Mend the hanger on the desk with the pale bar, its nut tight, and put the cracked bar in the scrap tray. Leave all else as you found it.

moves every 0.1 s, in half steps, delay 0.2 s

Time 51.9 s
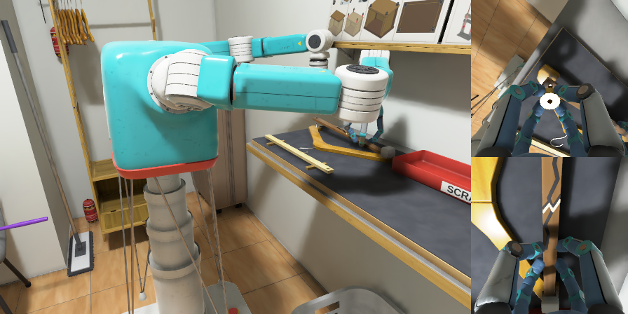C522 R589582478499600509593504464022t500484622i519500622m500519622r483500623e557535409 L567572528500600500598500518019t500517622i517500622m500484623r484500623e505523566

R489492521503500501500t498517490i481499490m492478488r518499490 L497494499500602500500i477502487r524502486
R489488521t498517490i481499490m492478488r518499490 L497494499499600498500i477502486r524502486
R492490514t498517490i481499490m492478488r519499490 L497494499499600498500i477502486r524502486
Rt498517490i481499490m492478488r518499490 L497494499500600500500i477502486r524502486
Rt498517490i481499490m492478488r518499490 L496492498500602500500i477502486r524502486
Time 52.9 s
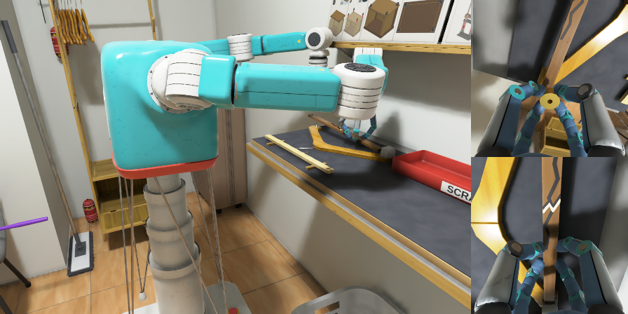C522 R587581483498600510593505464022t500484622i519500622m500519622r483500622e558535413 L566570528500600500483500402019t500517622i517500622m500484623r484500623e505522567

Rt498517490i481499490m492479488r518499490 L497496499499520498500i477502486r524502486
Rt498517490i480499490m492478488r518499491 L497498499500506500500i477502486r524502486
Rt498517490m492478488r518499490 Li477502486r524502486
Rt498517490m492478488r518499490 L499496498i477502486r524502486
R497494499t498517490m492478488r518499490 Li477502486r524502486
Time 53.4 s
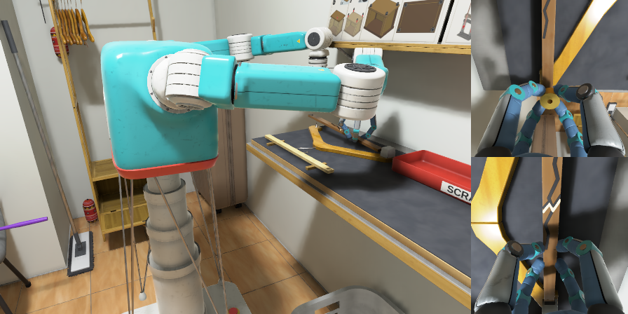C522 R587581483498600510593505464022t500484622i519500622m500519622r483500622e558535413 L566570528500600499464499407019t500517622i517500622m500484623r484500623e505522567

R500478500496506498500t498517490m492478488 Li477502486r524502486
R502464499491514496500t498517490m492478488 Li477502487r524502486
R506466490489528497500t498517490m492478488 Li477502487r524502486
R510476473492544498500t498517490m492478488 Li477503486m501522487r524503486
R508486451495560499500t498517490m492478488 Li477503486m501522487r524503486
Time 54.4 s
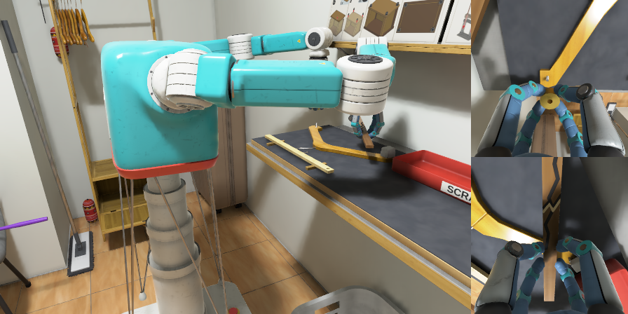C522 R586574467502600500547499412022t500484622i519500622m500519622r483500622e557530404 L566570528500600499465499406019t500517622i517500622m500484623r484500623e505521567

R465498409500584500500t498517490m492478488 Li477503486m501522487r523503486
R486498418500586500500t498517490m492478488 Li477503486m501522487r524503486
R510498431499586503500t498517490m492478488 Li477503486m501522487r524503486
R532496441499584503500t498517490m492478488 Li477503486m501522487r523503486
R556498450500584500500t498517490m492478488 Li477503486m501522487r523503486
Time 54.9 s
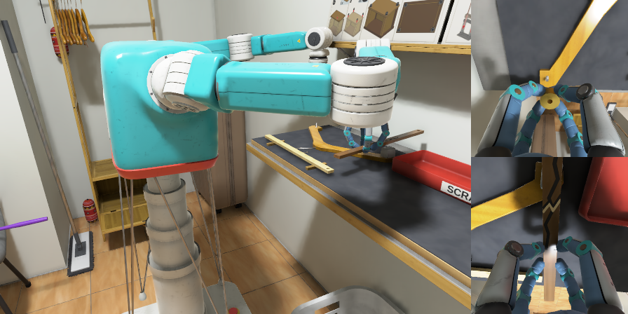C522 R579574442502600498469499405022t500484622i519500622m500519622r483500622e549529380 L566570528500600499465499406019t500517622i517500622m500484622r484500623e505521567

R577498457499584498500t498517490m492478488r518499491 Li477503486m501522487r523503486
R590498463497584499500t498517490m492478488r518499491 Li477503486m501522487r524503486
R594496467497584499500t498517490m492478488r518499491 Li477503486m501522487r524503486
R582498463499584498500t498517490m492478488 Li477503486m501522487r523503486
R565496457499582498500t498517490m492478488 Li477503486m501522487r523503486
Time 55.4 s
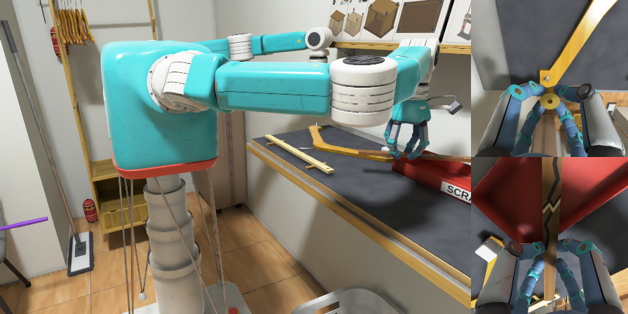C522 R598574430499600498410498457022t500484622i519500622m500519622r483500622e548528378 L566570528500600499465499406019t500517622i517500622m500484622r484500623e505521567

R547496451499576498500t498517490m492478488 Li477503486m501522487r523503486
R532496453498566497500t498517490m492478488r518499490 Li477503486m501522487r523503486
R528496465502550492500t498517490m492478488r518499490 Li477503486m501522487r523503486
R528494481504534488500t498517490m492478488 Li477503487m501522488r523503486
R522494494506518487500t498517490i480499489m492478488r518499491 Li477503487m501522488r523503486
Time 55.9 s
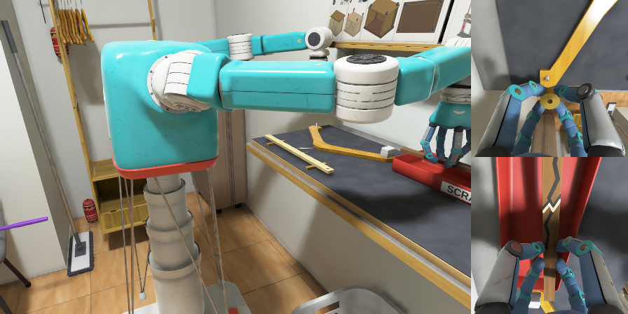C522 R613574418499600499403499526022t500484622i519500622m500519622r483500622e551528384 L566570528500600499465499406019t500517622i517500622m500484622r484500623e505521567

R515494502504506488500t498517490i480499489m492478488r518499491 Li477503486m501522487r523503486
R507496503t498517490m492478488r518499491 Li477503487m501522487r523503486
Rt498517490m492478488 Li477503487m501522487r523503486
Rt498517490m492478488r518499490 Li477503487m501522487r523503486
Rt498517490m492478488r518499490 Li477503487m501522487r523503486
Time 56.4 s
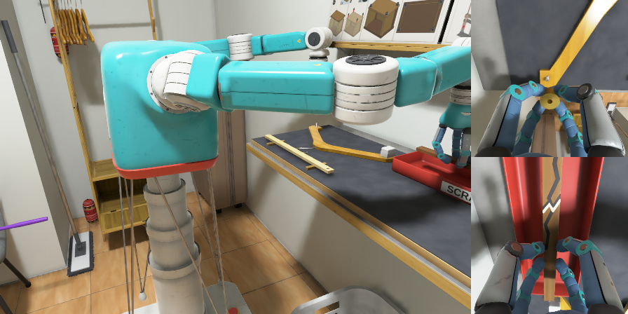C522 R618574417507600503407506537022t500484622i519500622m500519622r483500622e550528383 L566570528500600499465499406019t500517622i517500622m500484623r484500623e505521567

R498498501t498517490m492478488r518499490 Li477503486m501522487r523503486
R497510502t498517490m492478488r518499491 Li477503486m501522487r523503486
R493526504t498517490m492478488r518499491 Li477503487m501522487r523503486
R493536504501502502500t498517490m492478488r518499491 Lt500484491i477503487m501522487r523503486
R495540503t498517490m492478488 Li477503486m501522487r523503486
R497532502500500500500t498517490m492478488r518499490 Li477503486m501522487r523503486
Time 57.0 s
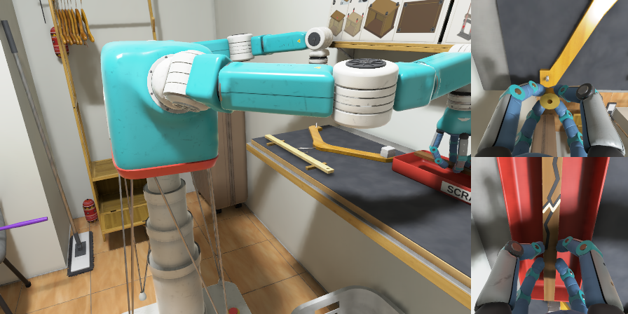C522 R618578418507600503407506537022t500484622i519500622m500519622r483500622e550530383 L566570528500600499465499406019t500517622i517500623m500484623r484500623e505521567

R497522499t498517490m492478488r518499490 Li477503486m501522487r523503486
Rt498517490m492478488r518499490 Li477503487m501522487r523503486
Rt498517490m492478488r518499491 Li477503487m501522487r523503486
R498496501t498517490m492478488r518499491 Li477503486m501522487r523503486
Rt498517490m492478488r518499491 Li477503486m501522487r523503486
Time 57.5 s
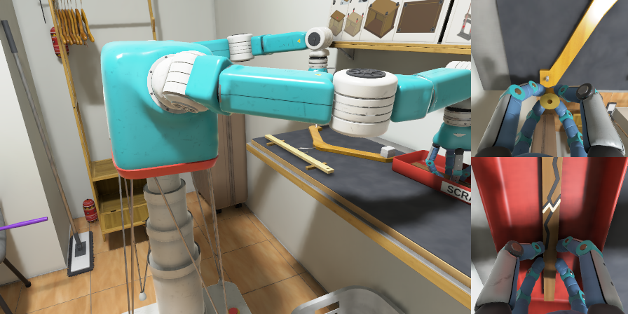C522 R617585419507600503407505537022t500484622i519500622m500519622r483500622e550533383 L566570528500600499465499406019t500517622i517500622m500484623r484500623e505521567

Rt498517490m492478488 Li477503486m501522487r523503486
Rt498517490m492478488 Li477503486m501522487r523504486
Rt499509496i490500496m497489495r510500496 Li477503486m501522487r523504486
Rt500501500i499500500m500499500r501500500 Li477504487m501522487r523504486
Rt500499500i501500500m500501500r499500500 Li477504487m501522487r523504486
R499496498t500498500i502500500m500502500r498500500 Li477504486m501522487r523504486
R499488498t500497499i503500499m500503499r497500499 Li477504486m501522487r523504486
R499474498t500493500i506500500m500506500r493500500 Li477504487m501522487r523504487
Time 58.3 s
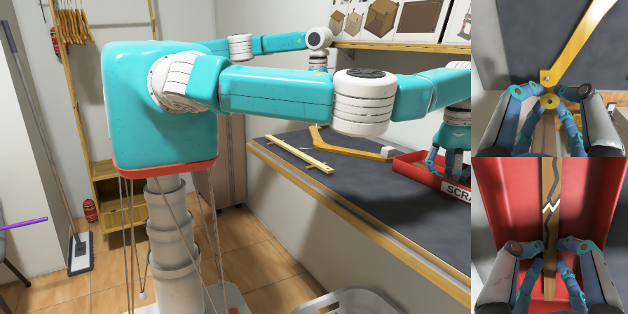C522 R617585419507600503407505537026t500482623i521500623m500521623r481500623e550533383 L566570528500600499465499406019t500517622i517500622m500484623r484500623e505521567

R495454503t500491500i507500500m500507500r492500500 Li477504487m501522487r523504487
R487434510t500494500i505500500m500505500 Li477504487m501522487r523504487
R464438526t500498500i501500500m500502500r497500500 Li477504487m501522487r523504486
R433462552499500503500 Li477504487m501522487r523504486
R413484568 Li477504487m501522487r523504486
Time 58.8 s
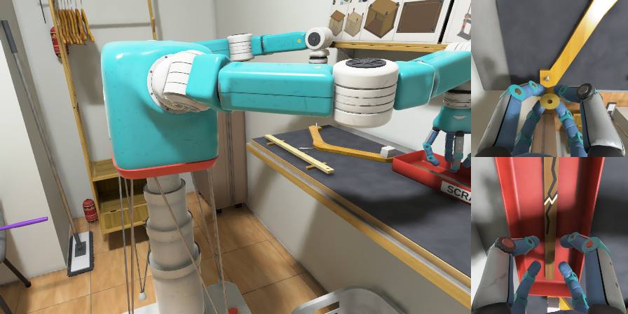C522 R615574420507600503407505537042t500472623i528500623m500528623r473500623e550529382 L566570528500600499465499406019t500517622i517500622m500484623r484500623e505521567

R406494577498500504500 Li477504487m501522487r523504487
R406496577499500505500 Li477504487m501522487r523504487
R405496575 Li477504487m501522487r523504487
R407496574500500504500 Li477504487m501522487r523504486
R405496575 Li477504487m501522487r523504486
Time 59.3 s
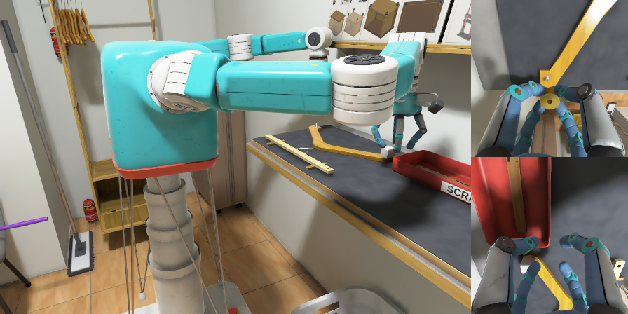C522 R592571440504600501407503537041t500473623i527500623m500528623r473500623e549528380 L566570528500600499465499406019t500517622i517500622m500484623r484500623e505522567

R406498577499500503500 Li477504487m501522487r523504487
R408496576499500503500 Li477504487m501522487r523504487
R405496575500500504500 Li477504487m501522487r523504487
R407496574499500505500 Li477504487m501522487r523504487
R407496574e520494572 Li477504487m501522487r523504487
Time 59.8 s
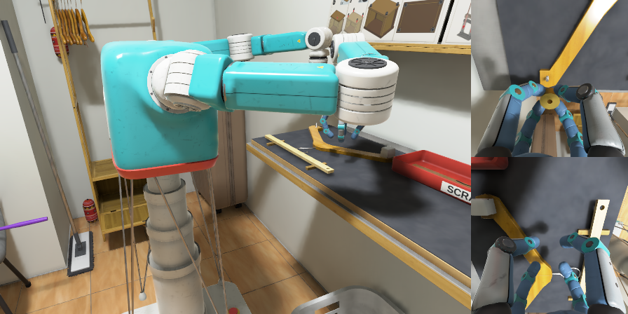C522 R566571461502600500407501537041t500473623i527500623m500528623r473500623e553530389 L566570528500600499465499406019t500517622i517500622m500484623r484500623e505521567

R405496575499500503500e517482583 Li477504487m501522487r523504487
R413496568499500503500e512490579 Li477504487m501522487r523504486
R422498560499500503500 Li477504486m501522487r523504486
R440498547499500503500 Li477504487m501522487r523504487
R458498535 Li477504487m501522487r523504487
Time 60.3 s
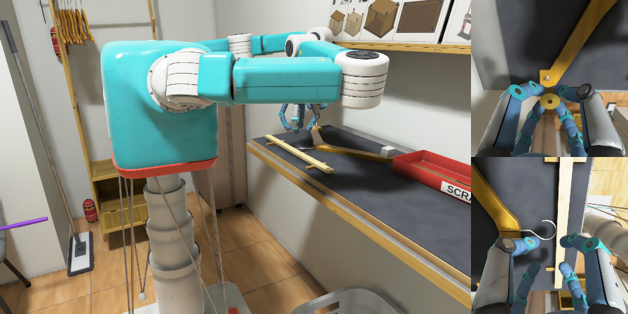C522 R542571481499600499407499537041t500473623i527500623m500528623r473500623e558529410 L566570528500600499465499406019t500517622i517500622m500484623r484500623e505521567

R475496520 Li477504487m501522487r523504487
Li477504486m501522487r523504486
Li477504486m501522487r523504486
R499498498 Lt500483491i477504487m501522487r523504487
Li477504487m501522487r523504487
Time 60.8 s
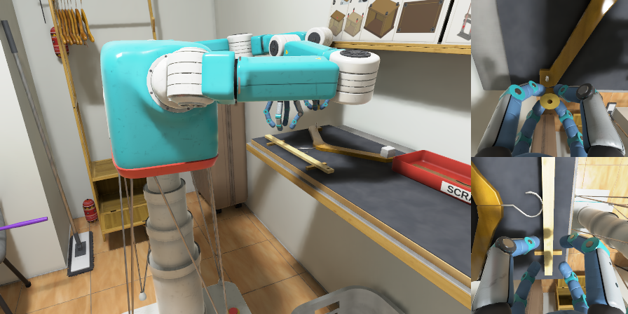C522 R534571487498600499407498537041t500473623i527500623m500528623r473500623e558529421 L566570528500600499465499406019t500517622i517500622m500484623r484500623e505521567

R497508499 Li477504486m501522487r523504486
R497524499 Li477504486m501522487r523504486
R499540498501502502500 L493496511i477504487m501522487r523504487
R499550498 L486496532502502499500i477504487m501522487r523504487
R497548499 L481496542i477504487m501522487r523504487e486510543
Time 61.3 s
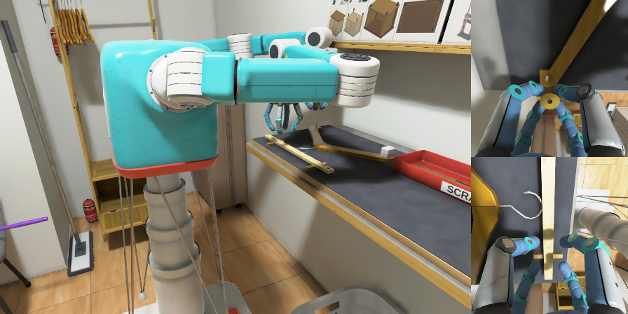C522 R534575487497600499407498537041t500473623i527500623m500528623r473500623e558531421 L566570529500600499465500406019t500517622i517500622m500484623r484500623e505521567

R498536501 L481498542500502500500i477504487m501522487r523504487
R499520498 L485496530i477504487m501522487r523504487
R499506498 L492496514i477504487m501522487r523504487
Li477504487m501522487r523504487
R497498499 Li477504487m501522487r523504487
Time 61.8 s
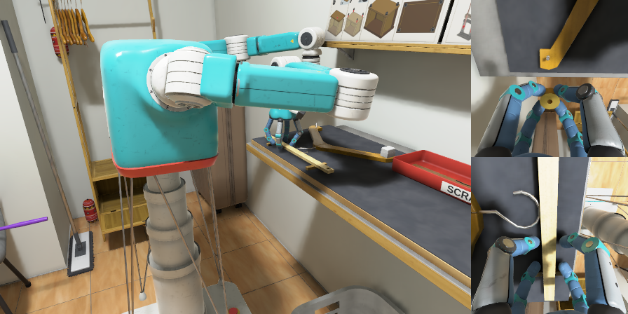C522 R534585487497600499407497538041t500473623i527500623m500528623r473500623e557537419 L562570538500600500463500407019t500517622i517500622m500484623r484500623e502523576

Li477504487m501522487r523504487
Li477504487m501522487r523504487
Rt500504500i497500500m500497500r504500500 Li477504487m501522487r523504487
Rt500505500i496500500m500496500r505500500 Li477504487m501522487r523504487
R502498499t500505500i496500500r505500500 Li477504487m501522487r523504487
Rt500505500i496500500m500496500r505500500 Li477504487m501522487r523504487
Rt500505500i496500500m500496500r505500500 Li477504487m501522487r523504487
R497496499t500505500i496500500m500496500r505500500 Li477504487m501522487r523504487
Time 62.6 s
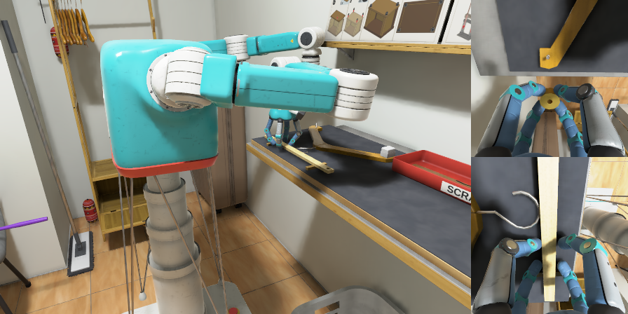C522 R534586487497600499407497538034t500477623i524500623m500525623r476500623e557538419 L562570538500600500463500407019t500517622i517500623m500484623r484500623e502523577

Rt500499500i498500500m500496500r505500500 Li477504487m501522487r523504487
Rt500501500i499500500m500499500r501500500 Li477504487m502522487r523504487
Rt500508497i490500496m500491496r509500496 Li477504487m502522487r523504487
Rt500515493i481500491m500482491r518500490 Li477504487m502522487r523504487
Rt500518491i476500487m500476487r524500486 Li477504487m502522487r523504487
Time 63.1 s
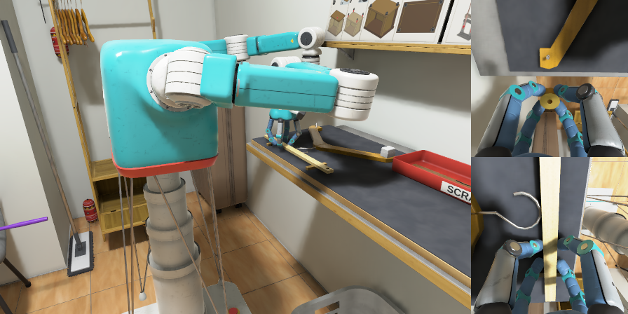C522 R534585487497600499407497538029t500480624i522500623m500522623r481500624e557538419 L562570538500600500463500407019t500517622i517500623m500484623r484500623e502523577

R499486498t500516491 Li477504487m502522487r523504487
R499472498499498498500m500478489r521500488 Li477504487m502522487r523504487
R502456499499494498500m500479489 Li477504487m502522487r523504487
R507448500497486499500 Li477504487m502522487r523504487
R521462499497466499500 Li477504487m502522487r523504487
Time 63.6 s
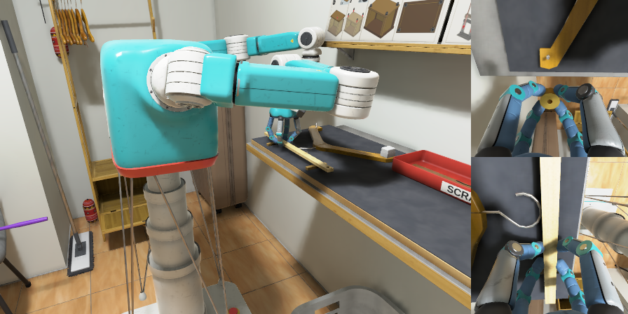C522 R534583487497600499407498537023t500483623i519500622m500520622r483500622e558536419 L562570538500600500463500407019t500517622i517500623m500484623r484500623e502523577

R531478498499446498500 Li477504487m502522487r523504487
R537490496500430500500 Li477504487m502522487r523504487
R543494498502422499500 Li477504487m502522487r523504487
R546498498502418499500 Li477504487m502522487r523504487
R545498497500416500500 Li477504487m502522487r523504487
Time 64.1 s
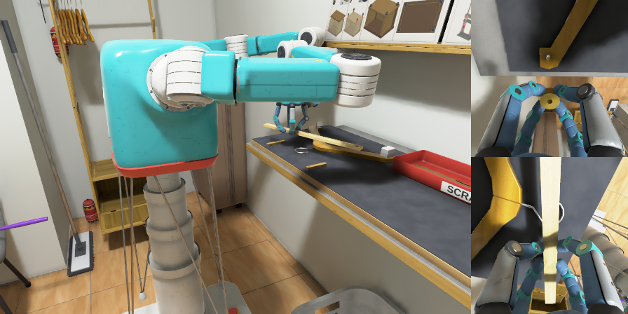C522 R541575487499600497400499499023t500483623i519500622m500520622r483500622e558530419 L562570538500600500463500407019t500517622i517500623m500484623r484500623e502523577

R544498495500416500500 Li477504487m502522487r523504487
R544498495502418499500 Li477504487m502522487r523504487
R541498494502416499500 Li477504487m502522487r523504487
R536498495502416499500 Li477504487m502522487r523504487
R535496493501416497500 Li477504487m502522487r523504487
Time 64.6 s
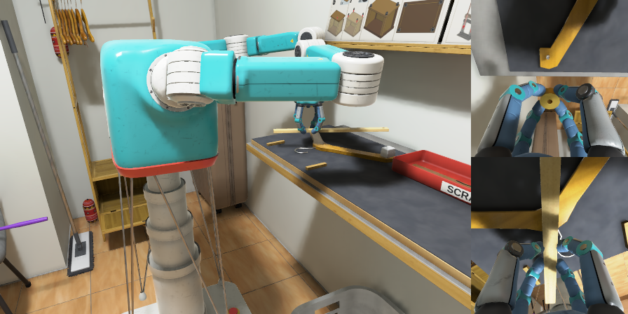C522 R554575486501600497429499430023t500483623i519500622m500520622r483500622e558529416 L562570538500600500463500407019t500517622i517500623m500484623r484500623e502523577

R537496492501418497500 Li477504487m502522487r523504487
R545498497502416499500 Li477504487m502522487r523504487
R551498500500416500500 Li477504487m502522487r523504487
R557498501500416500500 Li477504487m502522487r523504487
R555496502500416500500 Li477504487m502522487r523504487
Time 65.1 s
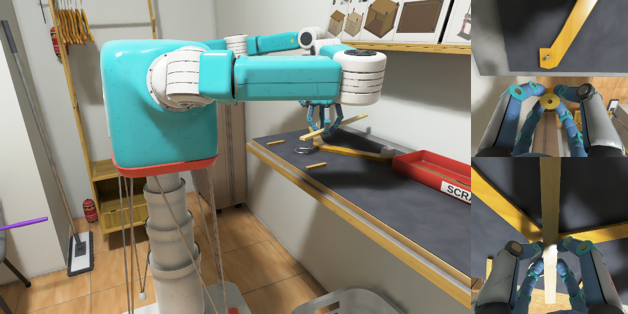C522 R565575484503600500500500400023t500483623i519500622m500520622r483500622e558528413 L562570538500600500463500407019t500517622i517500623m500484623r484500623e502523577

R551498500502416499500 Li477504487m502522487r523504487
R546498498502420499500 Li477504487m502522487r523504487
R542498496502426499500 Li477504487m502522487r523504487
R536500497502434499500 Li477504487m502522487r523504487
R526510496505452501500 Li477504487m502522487r523504487
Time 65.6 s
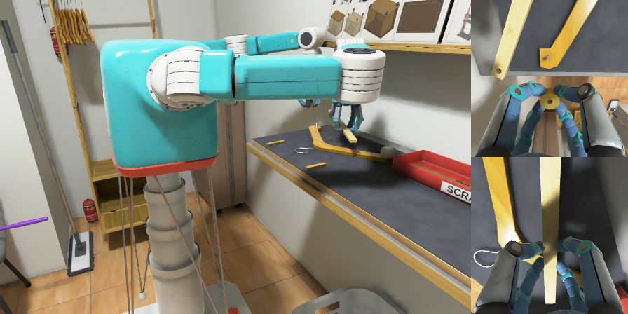C522 R580575485502600502570500429023t500483623i519500622m500520622r483500622e558528414 L562570538500600500463500407019t500517622i517500623m500484623r484500623e502523577

R517520497510468501500 Li477504487m502522487r523504487
R507522496511482503500 Li477504487m502522487r523504487
R501516497509494504500 Li477504487m502522487r523504487
R499508498 Li477504487m502522487r523504487
Lt500483490i477504487m502522487r523504487
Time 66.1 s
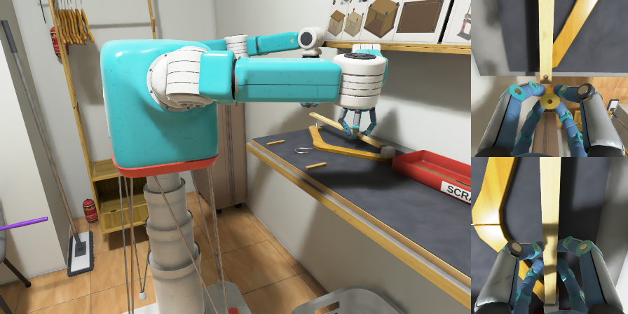C522 R587579484499600509592504462023t500483623i519500622m500520622r483500622e558530413 L562570538500600500463500407019t500517622i517500623m500484623r484500623e502523577

Li477504487m502522487r523504487
Li477504487m502522487r523504487
Lt500484491i477504487m502522487r523504487
R498498497i477499487m501479489r521499488 Li477504487m502522487r523504487
R500498493499498498500i477499487m501479489r521499488 Li477504487m502522487r523504487
R500504493i477499487m501479489r521499488 Li477504487m502522487r523504487
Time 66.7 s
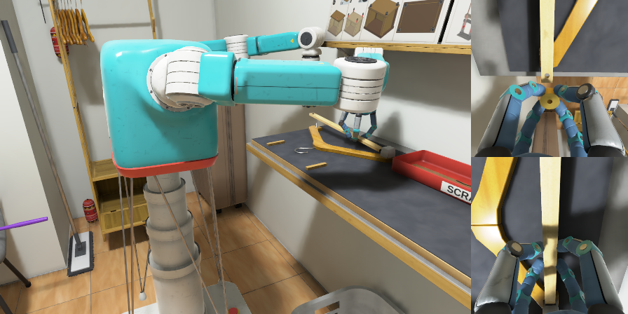C522 R587581484498599511592506462023t500483623i519500622m500520622r483500622e558532412 L562570538500600500463500407019t500517622i517500623m500484623r484500623e502523577

R498508497i478499487m501479489r521499488 Li477504487m502522487r523504487
R500506496i478499487m501479489r521499488 Li477504487m502522487r523504487
R501502495i478499488m501479489r521499488 Li477504487m502522487r523504487
R503498489i478499488m501479489r521499488 Li477504487m502522487r523504487
R504498484i478499488m502479489r521499488 Li477504487m502522487r523504487
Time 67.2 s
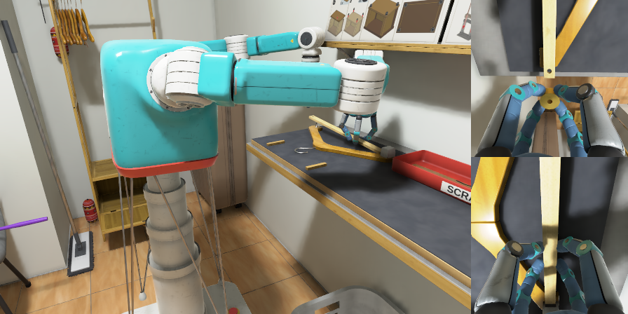C522 R587582483499599510593505463023t500483623i519500622m500519622r483500622e558532411 L562570538500600500463500407019t500517622i517500623m500484623r484500623e502523577

R504498484i478499488m502479489r521499488 Li477504487m502522487r523504487
R503498486499500498500i478499488m502479489r521499488 Li477504487m502522487r523504487
R502498492i478499488m502479489r521499488 Li477504487m502522487r523504487
R501496495i478499488m502479489r521499488 Li477504487m502522487r523504487
Ri478499488m502479489r521499489 Li477504487m502522487r523504487
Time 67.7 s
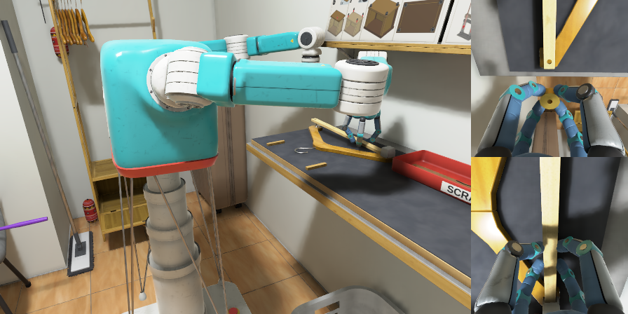C522 R588583479499599510593504463023t500483623i519500622m500519622r483500622e558532409 L562570538500600500463500407019t500517622i517500623m500484623r484500623e502523577

Ri478499488m502479489r521499489 Li477504487m502522487r523504487
Ri478499488m502479489r521499488 Li477504487m502522487r523504487
Ri478499488m502479489r521499488 Li477504487m502522487r523504487
Ri478499488m502479489r521499488 Li477504487m502522487r523504487
R500498500500502500500i478499488m502479489r521499488 Li477504487m502522487r523504487
Ri478499488m502479489r521499488 Li477504487m502522487r523504487
Ri478499488m502479489r521499488 Li477504487m502522487r523504487
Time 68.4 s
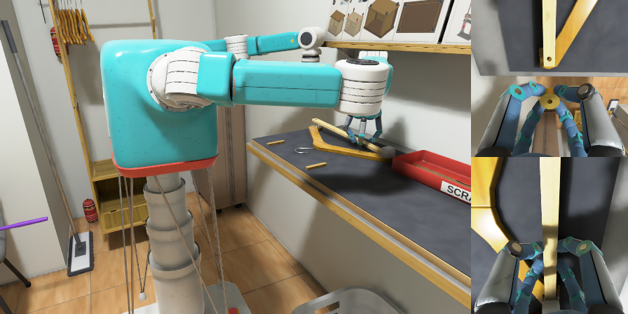C522 R589583478500600510593504463023t500483623i519500622m500519622r483500622e558532408 L562570538500600500463500407019t500517622i517500623m500484623r484500623e502523577

R498498501i478499488m502479489r521499488 Li477504487m502522487r523504487
R498500501497500499500i478499488m502479489r521499488 Li477504487m502522487r523504487
Ri478499488m502479489r521499488 Li477504487m502522487r523504487
R497502499496500498500i478499488m502479489r520499488 Li477504487m502522487r523504487
R497504499496500498500t500516491i478499488m502479489r520499488 Li477504487m502522487r523504487
R497502502495500499500i478499488m502479489r520499489 Li477504487m502522487r523504487
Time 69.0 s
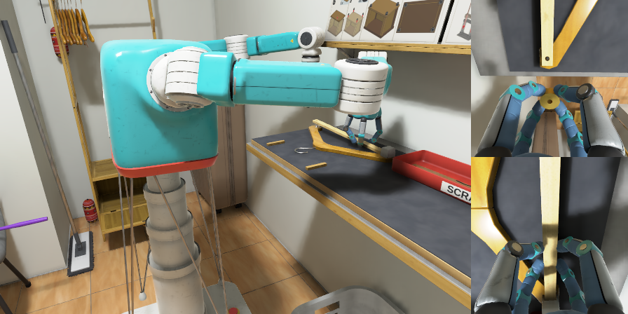C522 R589583479500600508592503462023t500483623i519500622m500520622r483500622e558532410 L562570538500600500463500407019t500517622i517500623m500484623r484500623e502523577

R498502501495500499500i478499488m502479489r520499489 Li477504487m502522487r522505487
Ri478499488m502479489r520499489 Li477504487m502522487r522505487
Ri478499488m502479489r520499489 Li477504487m502522487r523505487
Ri478499488m502479489r520499489 Li477504487m502522487r523505487
Ri478499488m502479489r520499489 Li477504487m502522487r522505487
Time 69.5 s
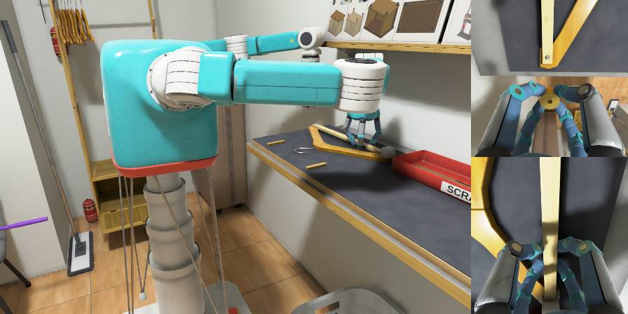C522 R589584479501600504593500462023t500483623i519500622m500520622r484500622e558532411 L562570538500600500463500407019t500517622i517500623m500484623r484500623e502523577

Ri478499488m502479489r520499489 L500500496i477504487m502522487r522505487
Ri478499488m502479489r520499489 L506508483i477504487m502522487r522505487
Ri478499488m502479489r520499489 L515518470i477504487m502522487r522505487
Ri478499488m502479489r520499489 L520526460i477504487m502522487r522505487
Ri478499488m502479489r520499489 L519534458i477504487m502522487r522505487
Ri478499488m502479489r520499489 L513534471i477504487m502522487r522505487
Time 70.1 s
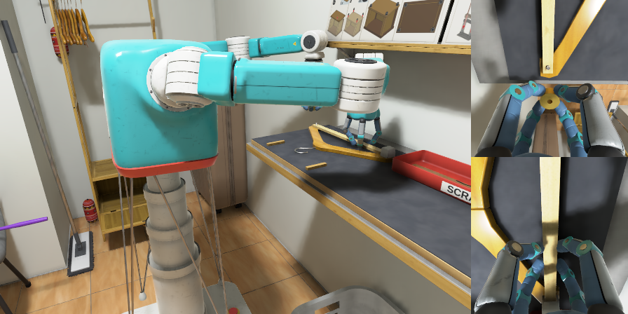C522 R589584479501600504593500462023t500483623i519500622m500520622r484500622e558532411 L565573534500600500463500407019t500517622i516500623m500484623r484500623e503524573

Ri478499488m502479489r520499489 L503528486i477504487m502522487r522505487
Ri478499488m503479489r520499489 L500518496i477505487m502522487r522505487
Ri478499488m503479489r520499489 L499508498i477505487m502522487r522505487
Ri478499488m503479489r520499489 L500506500i477505487m502522487r522505487
Ri478499488m503479489r520498489 L498508501i477505487m502522487r522505487
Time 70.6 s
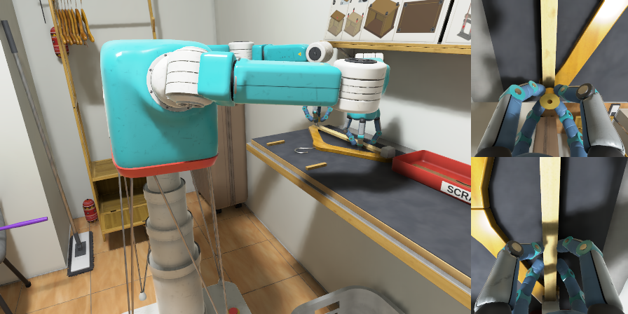C522 R589584479501600504593500462023t500483623i519500622m500520622r484500622e558532411 L567581528500600500463500407019t500517622i516500623m500484623r484500623e505528566

Ri478498488m503479489r520498489 L498508501i477505487m502522487r522505487
Ri478498488m503479489r520498489 L498508501i477505487m502522487r522505487
Ri478498488m503479489r520498489 Li477505487m502522487r522505487
Ri478498488m503479489r520498489 Li477505486m502521487r522505487
Ri478498488m503479489r520498489 Li477505486m502521487r522505487
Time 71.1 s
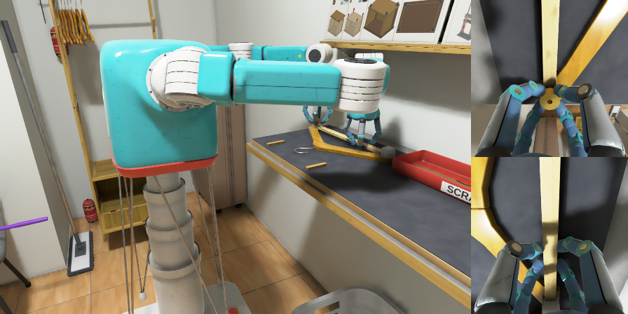C522 R589584479501600504593500462023t500483623i519500622m500520622r484500622e558532411 L567582528501600500463500407019t500517622i517500622m500484623r484500623e505529566

Ri478498488m503479489r520498489 Li477505487m502521488r522505488
Ri478498488m503479489r520498489 Li478505487m502521488r522505488
Ri478498488m503479489r520498489 L497500499i478505487m502521488r522505488
Ri478498488m503479489r520498489 L497494499i477505487m502521488r522505488
Rt501516491i478498488m503479489r520498489 L498490501i477505487m502521488r522505488
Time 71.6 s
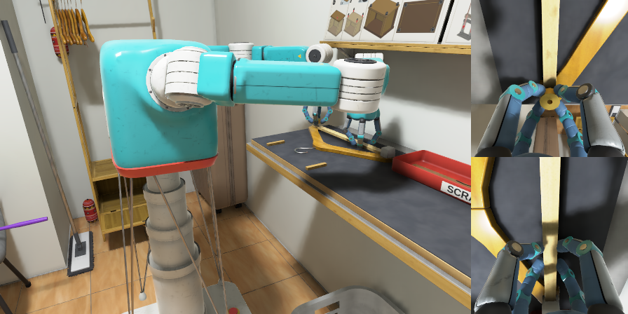C522 R589584479501600504593500462023t500483623i519500622m500520622r484500622e558532411 L567582528501600500463500407019t500517622i517500622m500484622r484500623e505529566

Rt501516491i478498488m503479489r520498489 L498488501i477505487m502521488r522505487
Rt501516491i478498488m503479489r520498489 Li477505487m502521488r522505487
Rt501516491i478498488m503479489r520498489 L498496501499500503500i477505487m502521488r522505487
Rt501516491i478498488m503479489r520498489 L498500501i477505487m502521488r522505487
Rt501516491i478498488m503479489r520498489 L498502501i477505487m502521488r522505487
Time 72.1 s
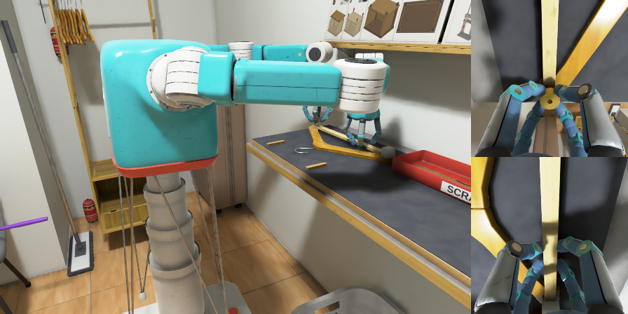C522 R589584479501600504593500462023t500483623i519500622m500520622r484500622e558532411 L567581528500600500463500407019t500517622i516500622m500484622r484500623e505528566

Ri478498487m503479489r520498489 L497504499i477505487m502521488r522505487
Ri478498487m503479489r520498489 L497506499i477505487m502521488r522505487
Ri478498487m503479489r520498489 L499508498i477505487m502521488r522505487
Ri478498487m503479489r520498489 L499508498i477505487m502521488r522505487
Rt501516491i478498488m503479489r519498490 Lt500483491i477505487m502521488r522505487
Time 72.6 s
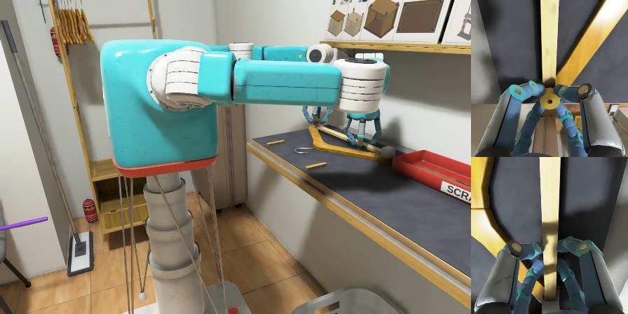C522 R589584479501600504593500462023t500483623i519500622m500520622r484500622e558532411 L567583529499600500463499407019t500517622i516500622m500484622r484500623e505529565

Rt501516491i478498488m503479489r519498490 Li477505487m502521488r522505487
Ri478498487m503479489r519498489 L500502500t500484491i477505487m502521488r522505487
Ri478498487m503479489r520498489 Li477505487m502521488r522505487
Ri478498487m503479489r520498489 Li479505488m502520489r521505488
Ri478498487m503479489r519498489 Lt500486492i481505489m502518490r519505489
Ri478498487m503479489r519498489 L497502499500508500500t500487493i482505490m502517491r518505490
Ri478498487m503479489r519498489 L497502499500546500500i483505491m502516492r517505491
Ri478498487m503479489r519498489 L499502498500584500500t500488494i483505492m502515493r516505492
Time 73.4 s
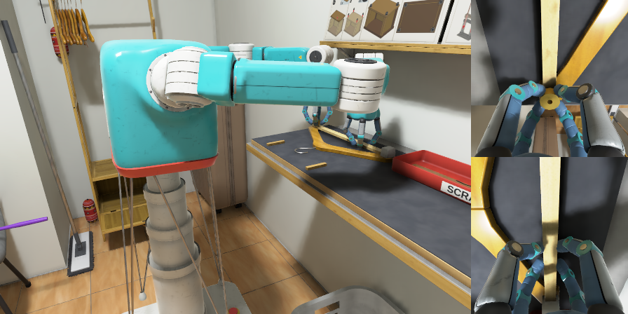C522 R589584479501600504593500462023t500483623i519500622m500520622r483500622e558532411 L567583529499600500463499407019t500517622i516500622m500484622r484500623e505529565

Ri478498487m503479489r519498489 L499502498500602500500i484505492m502514493r516505492
Ri478498487m503479489r519498489 L499502498500606500500i484505492m502514493r516505492
Ri478498487m503479489r519498489 L499502498500606500500i484505492m502514493r515505492
Ri478498488m503479489r519498490 L497502499498604501500t500489494i484505492m502514493r515505492
Ri478498488m503479489r519498490 L497502499498606501500i484505492m502514493r515505493
